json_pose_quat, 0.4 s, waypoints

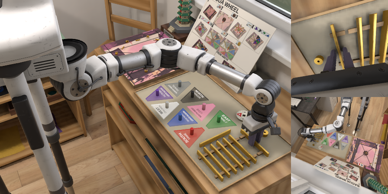R 812 -192 25, -1 1 -100, -98 -21 1, 19. Base. Camera 243 -871 939, 19 74 -65, 96 -29 -4
{"arm": {"position": [0.812, -0.192, 0.025], "rotation": [0.001, -0.778, 0.628, 0.006], "gripper": 0.019}, "base": [0.000, 0.000, 0.000]}

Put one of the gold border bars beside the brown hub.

{"arm": {"gripper": 0.000}}
